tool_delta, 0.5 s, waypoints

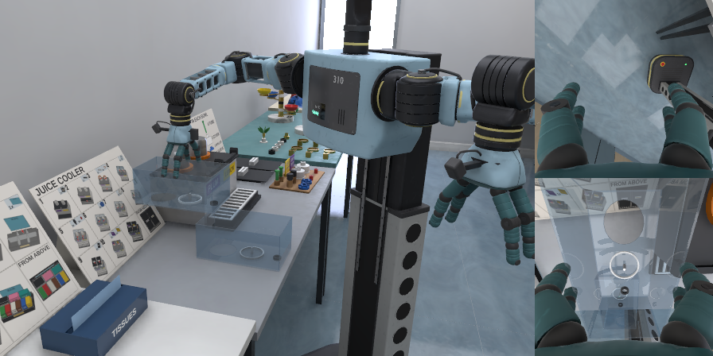R -247 437 1333, -1 100 0, 30 0 96, 112, tips 19 -75 125, 19 77 124, -19 78 124, -19 -75 125. L 317 299 627, 0 100 0, -50 0 87, 112, tips 19 66 131, 19 -66 131, -19 -66 131, -19 66 131. Base. Camera 677, 1 33 94, 100 -2 0

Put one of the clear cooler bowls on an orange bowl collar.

R514555392500499500500t500530508i500452509m500447509r500544508 L499500500500500500500 B500500500
